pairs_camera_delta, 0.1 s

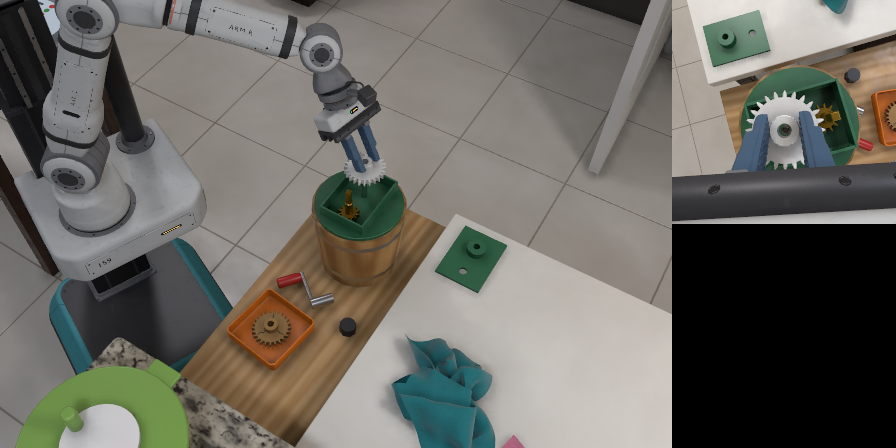R 54 -116 1366, 36 79 49, -70 58 -42, 27. Camera 1306, -2 -60 -80

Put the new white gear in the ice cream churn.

position x=+1 y=+1 z=+0 grip=-26
